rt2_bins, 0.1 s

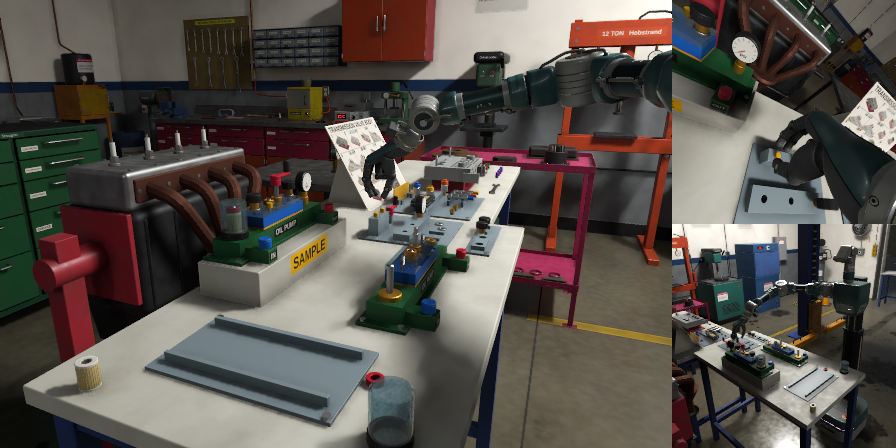R 666 -456 124, 3 -1 -100, 97 -26 3, 17, tips 16 32 124, 23 64 125, 6 63 125, -10 40 65, -21 39 59. Base. Camera 268 651 392, 41 -87 -28, -91 -42 -1

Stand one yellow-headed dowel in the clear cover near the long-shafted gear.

0 131 122 125 127 127 126 196 128 128 128 128 128 128 128 128 128 128 128 128 128 128 128 128 128 128
